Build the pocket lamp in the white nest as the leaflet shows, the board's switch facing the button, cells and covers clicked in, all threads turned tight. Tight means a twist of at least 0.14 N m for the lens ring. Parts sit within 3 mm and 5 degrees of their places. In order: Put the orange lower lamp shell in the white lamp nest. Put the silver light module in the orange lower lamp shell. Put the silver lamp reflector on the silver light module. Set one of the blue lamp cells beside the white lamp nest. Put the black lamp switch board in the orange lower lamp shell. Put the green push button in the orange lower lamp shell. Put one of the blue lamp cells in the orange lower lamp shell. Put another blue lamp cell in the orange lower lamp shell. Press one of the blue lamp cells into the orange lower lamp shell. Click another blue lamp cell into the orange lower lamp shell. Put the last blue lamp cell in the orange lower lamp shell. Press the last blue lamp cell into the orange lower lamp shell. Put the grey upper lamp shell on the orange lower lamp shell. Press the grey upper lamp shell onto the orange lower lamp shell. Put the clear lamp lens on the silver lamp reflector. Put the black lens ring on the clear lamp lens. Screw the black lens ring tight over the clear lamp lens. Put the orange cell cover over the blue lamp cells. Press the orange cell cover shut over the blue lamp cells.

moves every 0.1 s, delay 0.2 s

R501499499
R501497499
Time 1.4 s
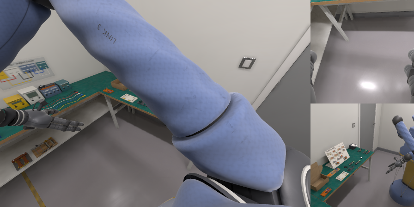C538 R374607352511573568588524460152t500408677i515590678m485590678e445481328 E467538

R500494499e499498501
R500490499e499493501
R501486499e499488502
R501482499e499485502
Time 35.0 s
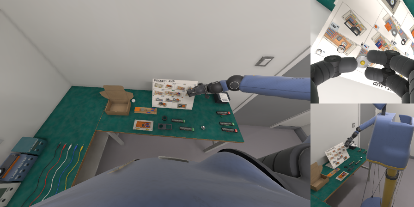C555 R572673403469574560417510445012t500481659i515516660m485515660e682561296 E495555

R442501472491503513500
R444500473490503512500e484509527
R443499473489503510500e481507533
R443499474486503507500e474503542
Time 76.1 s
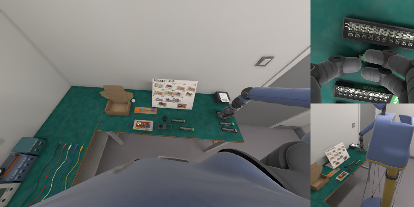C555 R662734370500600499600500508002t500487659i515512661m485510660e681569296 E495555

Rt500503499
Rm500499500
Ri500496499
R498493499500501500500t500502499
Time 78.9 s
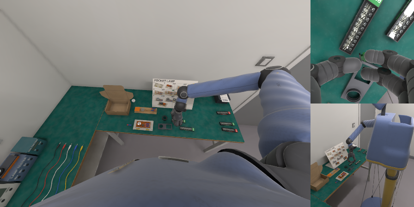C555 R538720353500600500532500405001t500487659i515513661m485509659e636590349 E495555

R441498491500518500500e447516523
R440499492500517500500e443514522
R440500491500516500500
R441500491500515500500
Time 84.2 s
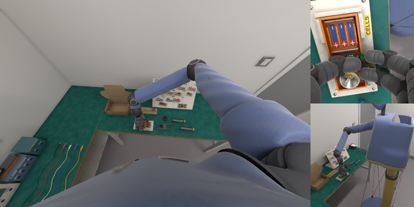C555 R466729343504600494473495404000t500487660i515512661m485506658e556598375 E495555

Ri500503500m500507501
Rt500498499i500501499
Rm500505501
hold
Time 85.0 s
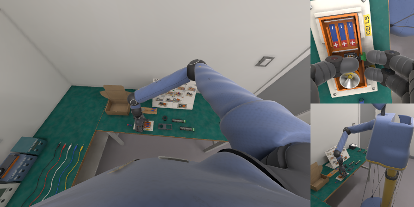C555 R466729343504600494473495404009t500483658i515515660m485515660e556598375 E495555

R482479504501497501500
R467484506501495501500
R455491508502493501500
R451498510503492502500e459497498
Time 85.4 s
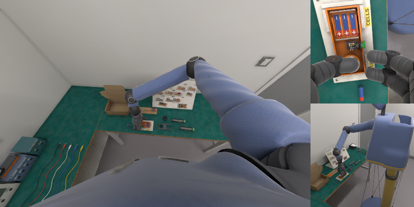C555 R462723344503600495475496403011t500482658i515516660m485516660e554594376 E495555

R456507509503493502500e463501496
R464514507503494502500
R476518504502496502500
R487518502
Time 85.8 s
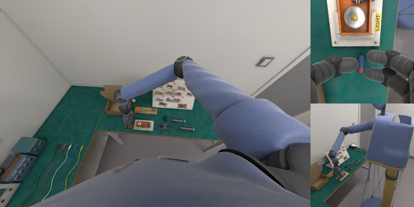C555 R442724349501600499487499401012t500482658i515516660m485516660e537593375 E495555

R495511500501499501500
hold
hold
hold
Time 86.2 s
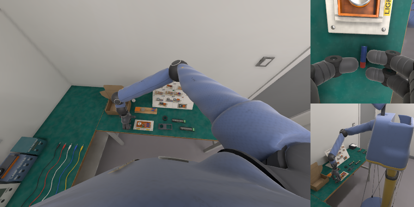C555 R436730350500600500490500400012t500482658i515516660m485516660e531597372 E495555

R500505498501501500500
R500510498
R499510498
R499506498
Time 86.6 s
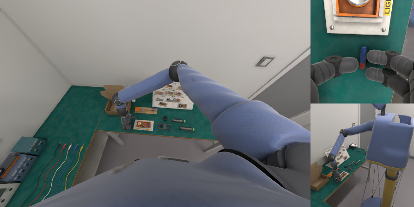C555 R436732350500600501490501401012t500482658i515516660m485516660e531598372 E495555

R500504498
R500502499
hold
hold
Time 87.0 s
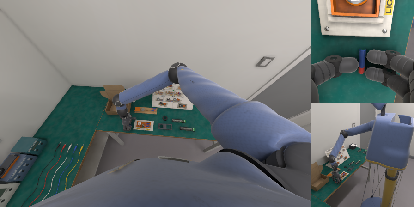C555 R436734349500600501490501401012t500482658i515516660m485516660e531601371 E495555

Rt500505501i500495500m500496501
hold
Rt500505500i500495500m500495500
Rt500504500i500495500m500495500
R499500499t500499500i500499500m500498500
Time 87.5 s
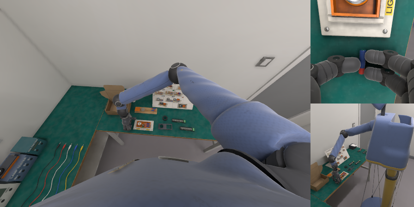C555 R436735350500600501490501401004t500486659i515513660m485513661e531601371 E495555

Rt500501498i500498499m500499499
Rt500503497i500497498m500498498
Ri500498498
Ri500497498
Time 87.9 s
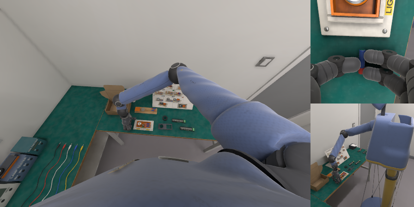C555 R436735350500600501490501401003t500486659i515512661m485512660e531601371 E495555

Rm500497499
Ri500497499
hold
hold
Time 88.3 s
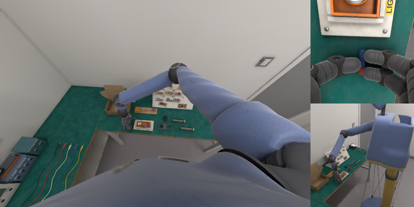C555 R436735350500600501490501401003t500486659i515512660m485512660e531601371 E495555

R500489499
R503479499
R512472498499500499500
R523470497498500499500e524480510
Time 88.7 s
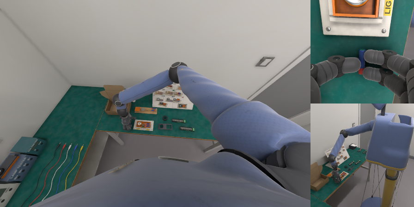C555 R436732350500600501490501401003t500486659i515512660m485512660e531600372 E495555

R538477496497499500500e539483510
R550488494496499500500e551491507
R555496494496499500500e555495504
R554500494497499500500e554496501
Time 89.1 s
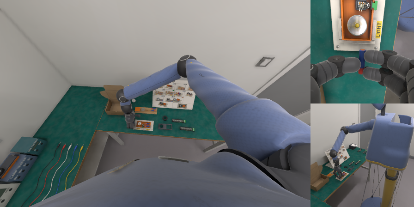C555 R450721348500600498490498400003t500486659i515512660m485512660e542592376 E495555

R547503494497499500500
R539506495497499500500
R526512496
R515516498499500499500
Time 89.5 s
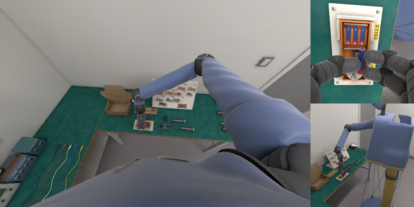C555 R472722346499600493492493401003t500486659i515512660m485512660e565591376 E495555

R506511499
hold
hold
hold
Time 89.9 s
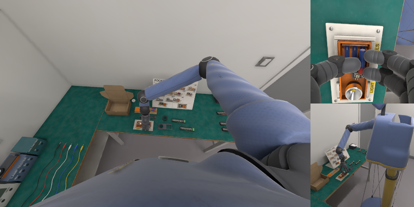C555 R478727345499600492492492401003t500486659i515512660m485512660e572594375 E495555

R500499499500489501500
R500499499500478502500
R499499499500475502500e495489504
R498499500501476502500
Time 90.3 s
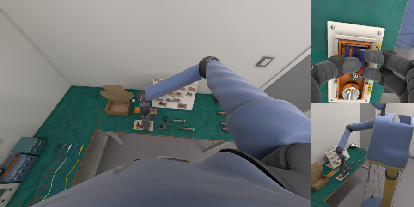C555 R478727345499600492504492400003t500486659i515512660m485512660e572593375 E495555

R499498500501476502500
R499498498500477502500
R499499499500477502500
R499499499500477502500
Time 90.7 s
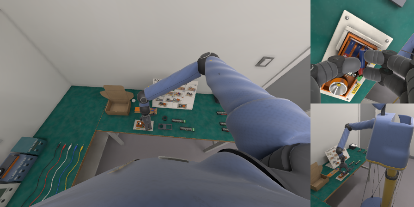C555 R478727345499600492541493409003t500486659i515512660m485512660e569589376 E495555

R499499499500477502500e495490503
R500499499500478502500
R500499499500478502500
R499499499500478502500
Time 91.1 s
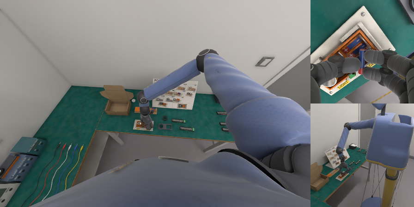C555 R478727345499600492567494426003t500486659i515512660m485512660e567585378 E495555

R499499499501479502500
R499498499501479502500e495489503
R499498499500479502500
R499499500500480502500
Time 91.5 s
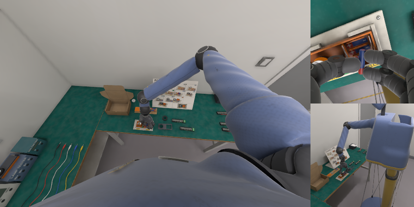C555 R478727345499600492590497456003t500486659i515512660m485512660e565582379 E495555

R500500499500480502500
R500499499500480502500
R499498499500480502500e498495501
R499498499500481501500e505508498
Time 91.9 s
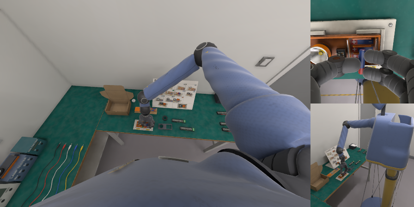C555 R478727345499600492599500487003t500486659i515512660m485512660e562577380 E495555

R499499499501481501500
R500500500501481502500
R499499499500482502500
R499499499500482502500
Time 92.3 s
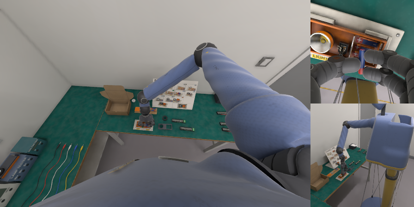C555 R478727345499600492598503517003t500486659i515512660m485512660e562578379 E495555

R499499499500482501500
R499499499500483501500e503505499
R499499499500484502500e511513497
R500499499500484502500
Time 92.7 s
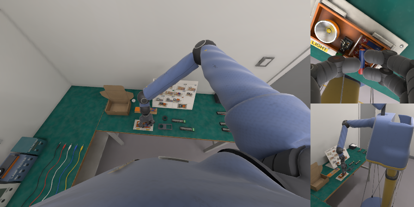C555 R478727345499600491590505544003t500486659i515512660m485512660e560575380 E495555

R500498499501484501500
R499499499501484501500
R498499499500485501500
R499499499500485501500
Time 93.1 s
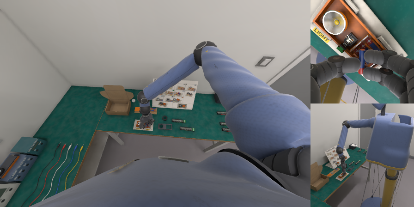C555 R478727345499600492576506565003t500486659i515512660m485512660e561576380 E495555

R500499499500486501500
R500499499500486502500
R499499499500486502500
R499499499500487501500
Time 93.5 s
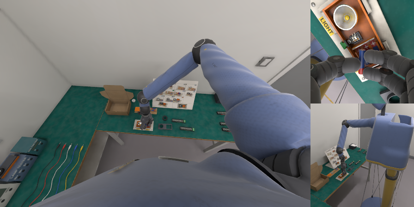C555 R478727345499600491559508580003t500486659i515512660m485512660e559574380 E495555

R499499500501488501500
R499499500501488501500
R499498499500489501500
R499499498500490501500
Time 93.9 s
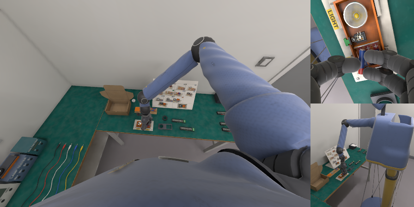C555 R478727345499600492541508591003t500486659i515512660m485512660e557572381 E495555

R500499498500490501500
R500499499500490500500
R499499500500491500500
R499499499500492501500
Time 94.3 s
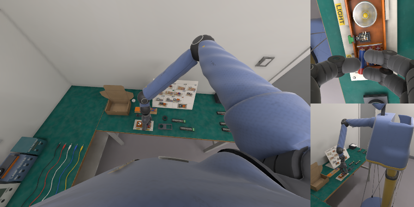C555 R478727345498600491528509596003t500486659i515512660m485512660e556570381 E495555

R499498499500493501500t500503499i500496498m500497498
R500498499500494500500
R499499499500495500500
R499500499500496500500
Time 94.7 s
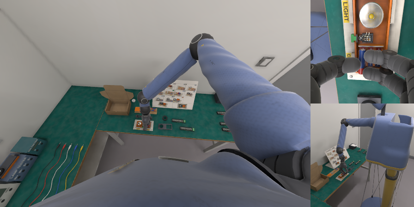C555 R478727345499600491514509599003t500486659i515512660m485512660e554568381 E495555

hold
hold
R499503499
R499506499
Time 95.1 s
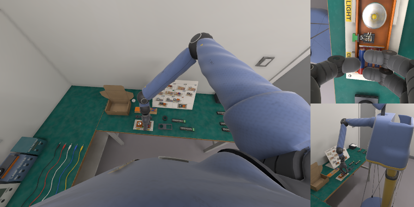C555 R478727345499600491509509599003t500486659i515511660m485512660e553568381 E495555

R499506499
R499504499t500503499i500498499m500498499
R500502499t500501500i500499500m500499500
Rt500499500i500501500m500501500
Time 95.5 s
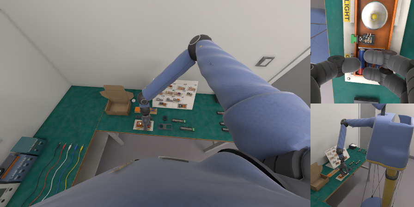C555 R478730345499600491509509599003t500486659i515511660m485512660e553570381 E495555

Rt500497500i500502500m500502500
Ri500503500m500503500
hold
Rt500498501
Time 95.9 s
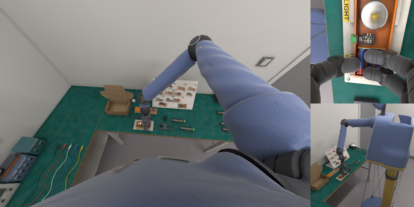C555 R478730345499600491509509599004t500485659i515512660m485512660e553570381 E495555

Rt500498501i500502500
Rm500501500
Rt500498501
Rm500501500
R499499498m500501500
R499493496501499500500
R499488494502499500500t500498501
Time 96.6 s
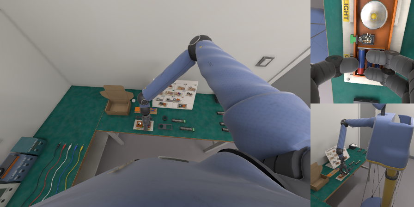C555 R478730345499600491509509599009t500483659i515515660m485515660e553570381 E495555

R499492493503499500500t500501500
R499500492503498500500
R499504493t500502499
R499504498
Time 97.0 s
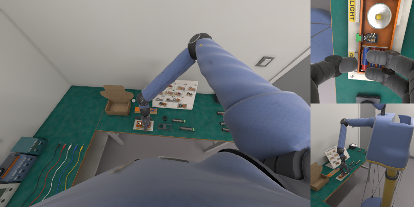C555 R478727343499600494508506600011t500482659i515515660m485515660e552568381 E495555

R499503500
R499504499
R499505499i500500501m500500501
R499506499
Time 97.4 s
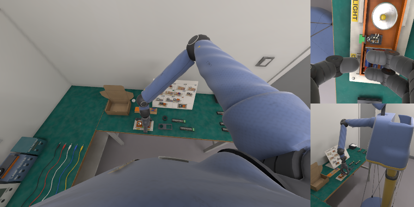C555 R478729342499600495507505600009t500483659i515515659m485515659e551569381 E495555

R499506498
R499506498
R499508497i500502503m500502503
R499510497i500503504m500503504
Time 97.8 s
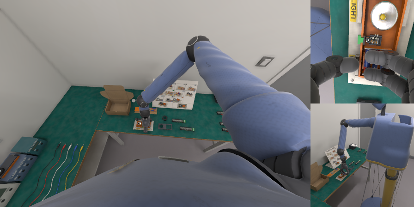C555 R478731343499600495507505600007t500484659i515513658m485513658e551571381 E495555

R499511496i500504505m500504505
R499512496i500506506m500505506
R499512495i500507507m500506507
Ri500508508m500507508
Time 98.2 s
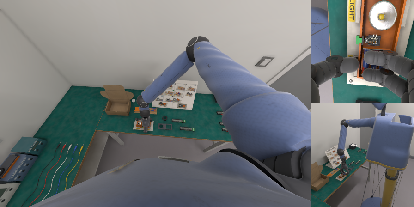C555 R478731344499600496507504600005t500484658i515511656m485511656e550571381 E495555

Ri500508509m500508509
Ri500509510m500509510
R499511495i500510511m500510511
R499507495i500511511m500511511
R499503496i500512511m500511511
R499501497m500511509
R500498498i500511508m500510508
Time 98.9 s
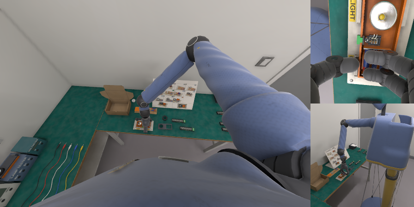C555 R478731344499600496507504600006t500484658i515512658m485512657e550571382 E495555

R500495499
R499493500i500508504m500507504
R499495500i500505501m500505501
R500497499i500495495m500496495
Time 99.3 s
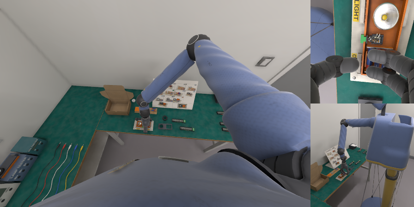C555 R478728342499600495507505600013t500484658i515519665m485519665e551569381 E495555

Ri500492493m500493493
Ri500493494m500493494
R500498500500501500500t500495500i500501497m500501497
R501493507500506499500t500487500i500511499m500511499
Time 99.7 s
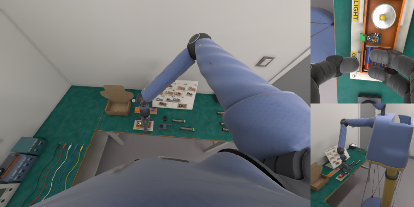C555 R478727342499600495507505600013t500484658i515519663m485519663e552568381 E495555

R504488515500513499500t500482502i500516500m500517500
R507487525501524499500i500513500
R509489532501533498500t500493501e526496500
R510492533501538498500e532506498
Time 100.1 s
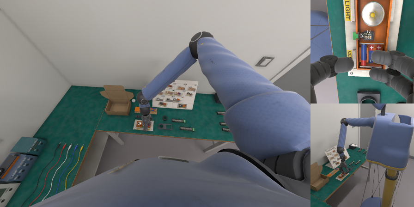C555 R479724346499600495517505598031t500472659i515525660m485526660e555566381 E495555

R509495532501539498500t500500499e538524494
R509498530501539498500t500500499
R509500529502539499500t500500499
R508501530502540499500
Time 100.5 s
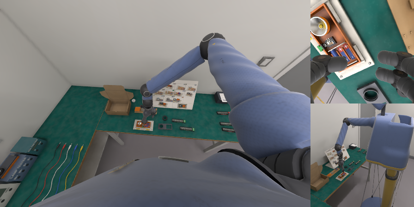C555 R483721361499600496567503574045t500465660i515533660m485533660e569570380 E495555

R508502530502539499500
R509506532501538499500
R509509533501536499500
R508513526502528499500
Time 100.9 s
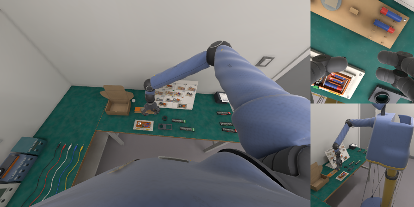C555 R487721373499600498595501530045t500465659i515533660m485533660e578576378 E495555

R505515517502518499500
R502509508501508500500
hold
R499498499501500500500
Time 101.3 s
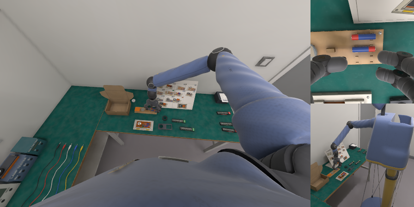C555 R491727386500600500598500480045t500465659i515533660m485533660e581583376 E495555

hold
R499500499
R499505498
R499509497
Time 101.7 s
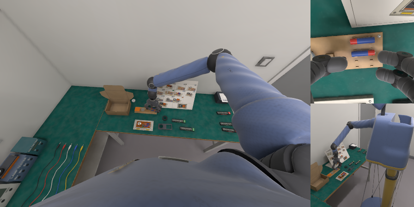C555 R491728387500600500597500478045t500465659i515533660m485533660e582584376 E495555

R499509498
R500506499
R500504499
R500502499
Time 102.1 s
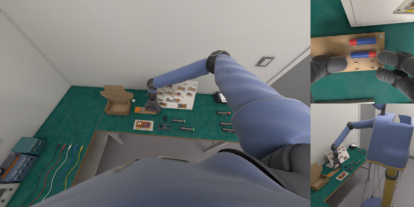C555 R491732387500600500598500478045t500465659i515533660m485533660e581586375 E495555

hold
R499499499
Rt500503500i500495500m500495500
hold
